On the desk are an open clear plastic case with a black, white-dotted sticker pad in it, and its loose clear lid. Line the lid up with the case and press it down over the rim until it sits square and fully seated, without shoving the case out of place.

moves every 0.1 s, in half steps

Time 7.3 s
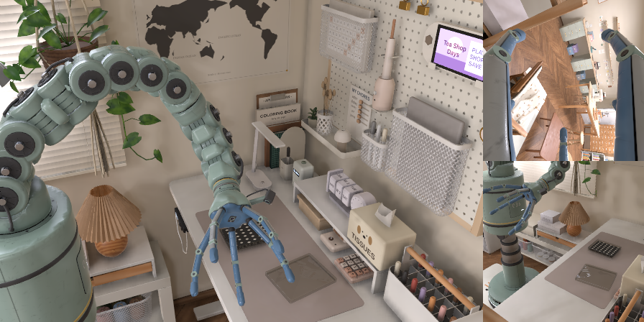C530 R499653406518530406409469473183t500400692i595469692m559581692r441581692l405469692e460584483

Rt500497499i503499499m499498500r501498500l502501500
Rt500479490i520493490m498498499r504494501l503501499
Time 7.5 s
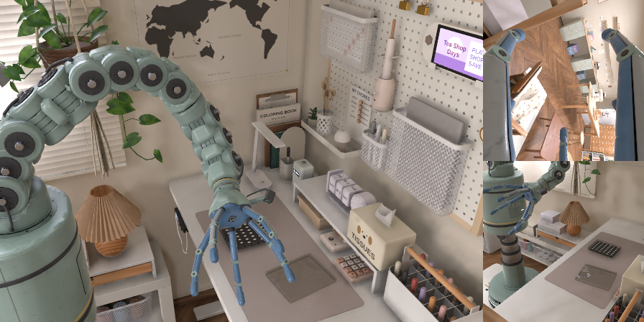C530 R499653406518530406409469473183t500399691i596469691m558580692r442580692l405469692e460584483

Rt500475486i522493489r514480506
Rt500476486i522493488m497496500r514480506l504501500
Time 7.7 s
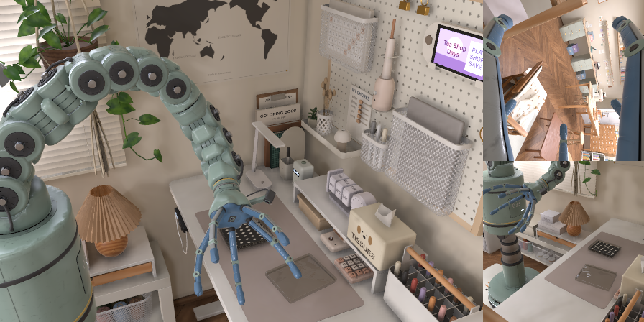C530 R499653406518530406409469473183t500378680i614463682m557578691r450569695l408470691e460584483

Rt500484488i521493486m496494500r514480504l507502500
Rt500491494i517495488m496494501r515480503l507502501
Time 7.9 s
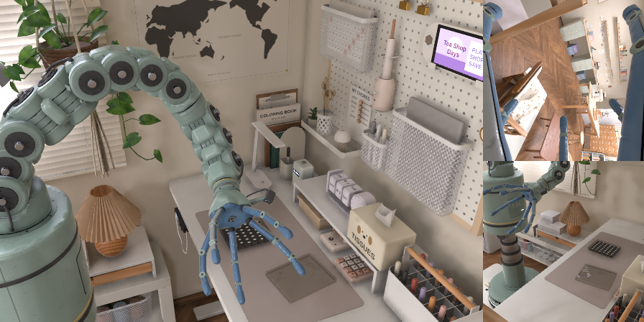C530 R499653406518530406409469473183t500368673i627459675m554574691r459557698l413472691e460584483

Rt500495496r515480501
Rt500497498m499499500r515480500
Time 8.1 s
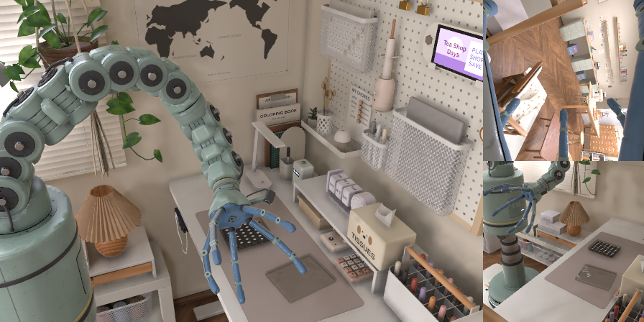C530 R499653406518530406409469473175t500366672i633457670m552572692r466546699l415472692e460584483

Rt500497497r514480498
Rr514480497
